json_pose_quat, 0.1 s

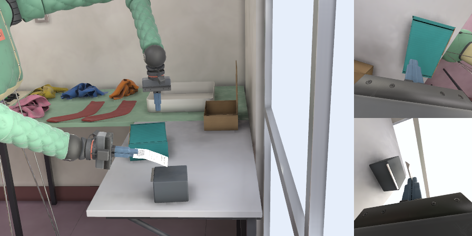R 661 -355 153, 99 2 -14, 14 0 99, 0. L 715 51 176, -1 1 -100, -100 -8 1, 0. Base. Camera 861 -1735 736, -4 95 -32, 100 2 -5
{"right": {"position": [0.661, -0.355, 0.153], "rotation": [0.457, 0.529, 0.539, 0.469], "gripper": 0.000}, "left": {"position": [0.715, 0.051, 0.176], "rotation": [0.000, -0.736, 0.677, 0.004], "gripper": 0.000}, "base": [0.000, 0.000, 0.000]}

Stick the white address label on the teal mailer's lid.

{"right": {"position": [0.657, -0.351, 0.155], "rotation": [0.458, 0.528, 0.539, 0.470]}, "left": {"gripper": 0.001}}
